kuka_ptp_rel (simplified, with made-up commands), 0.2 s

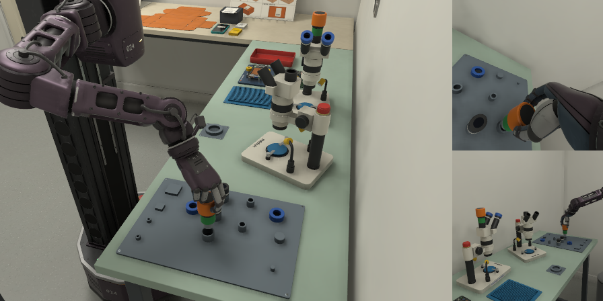R joints 95 77 -116 108 47 -56 78, 477 -393 114, -1 1 -100, 88 -48 -1, 37, tips 13 13 105, 20 63 105, 5 64 105, -8 35 47, -18 35 43. Torso joints 686. Base. Camera 673 -917 651, -23 78 -59, 96 29 0

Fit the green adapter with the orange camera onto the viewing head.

PTP_REL {A1 2.71, A2 -1.25, A3 2.59, A4 2.36, A5 3.40, A6 -4.38, A7 -2.45}
GRIP(22.4)
